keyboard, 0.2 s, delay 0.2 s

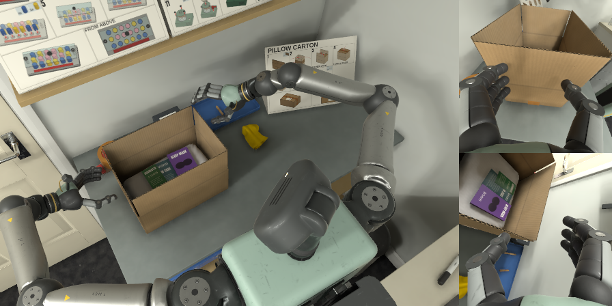R -73 921 793, -82 57 5, -54 -80 27, 89, tips 0 -54 145, 23 53 146, 0 53 147, -23 53 146. L -403 1032 560, 74 37 56, 60 -1 -80, 89, tips 0 54 145, 23 -53 147, 0 -53 146, -23 -53 147. Camera 1258, 0 83 56, 100 -1 0

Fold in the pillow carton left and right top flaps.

R> d13 f28 w3 k17 e2
